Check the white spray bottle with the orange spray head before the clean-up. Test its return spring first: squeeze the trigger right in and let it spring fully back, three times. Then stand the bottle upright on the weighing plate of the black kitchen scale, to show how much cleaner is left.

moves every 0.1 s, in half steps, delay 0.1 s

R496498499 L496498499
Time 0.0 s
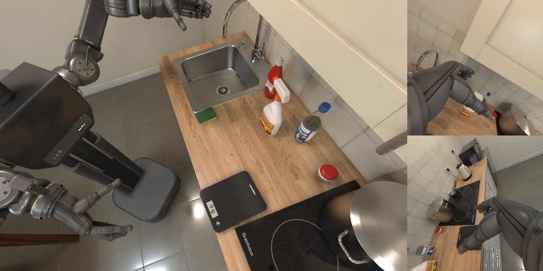C562 R448603262582539541528535411081t513490603i518589604m503590605r489590602l476588586e356576209 L488570372574533441438500422081t513510603i518411604m503411605r489410602l476412586e402574440

R498504500 L496504499
R498516500e500518500 L496516499e500518500
R498536500e502538500 L498534500e500536500
R496554499e500554500 L498552500e502554500
R496564499e502562498 L498564500e504562503
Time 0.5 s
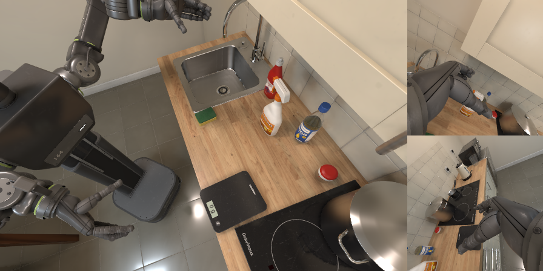C562 R448607262582540541528535411081t513490603i518589604m503590605r489590602l476588586e356581209 L488574372574533441438500422081t513510603i518411604m503411605r489410602l476412586e402579440

R496564499e502560498 L496564499e504562503
R498560500e502558498 L496560501e502558502
R498552502e502552500 L496552501e500552500
R496546501e500550502 L496546501e498548498
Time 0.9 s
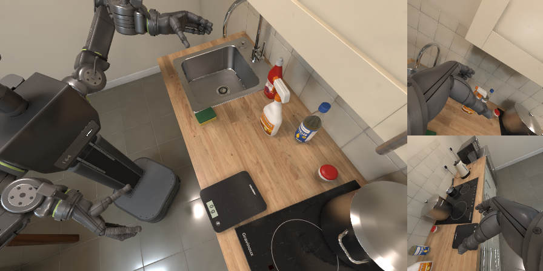C562 R448618262582539541528535411081t513490603i518589604m503590605r489590602l476588586e357591209 L488585372574533441438500422081t513510603i518411604m503411605r489410602l476412586e402589441

R496534501e498544502 L496534499e497540495
R496520499
hold
hold
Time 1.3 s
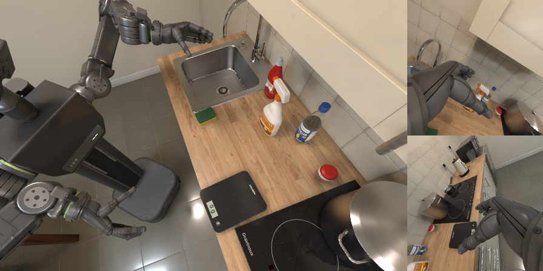C562 R448623262582540541528535411081t513490603i518589604m503590605r489590602l476588586e356596209 L488590372574533441438500422081t513510603i518411604m503411605r489410602l476412586e402594440

R498500500
hold
hold
L509512504500504502500
L525524507501510506500
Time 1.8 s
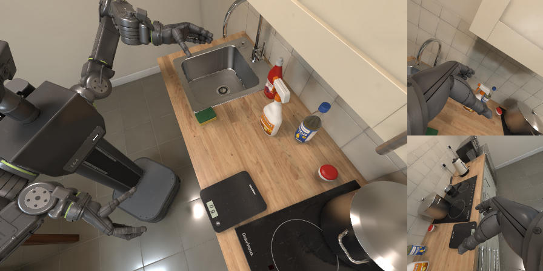C562 R448623262582539541528535411081t513490603i518589604m503590605r489590602l476588586e356596209 L488590372574533441438500422081t513510603i518411604m503411605r489410602l476412586e402594440

L550546513500520512500
L570562517501526518500
L584578521501532518500e535554506
L591586522501534518500e538552503
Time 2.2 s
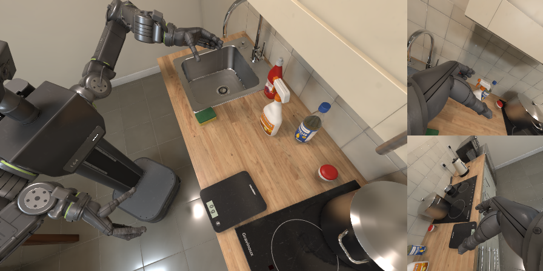C562 R448623262582540541528535411081t513490603i518589604m503590605r489590602l476588586e356596209 L499600374562539432428494431081t513510603i518411604m503410605r489410602l476412586e407602442

L591592524500532514500e541554499
L589594524498530510500e548560494
L587598524499528506500e552576491
L585600525497528504500e561612487
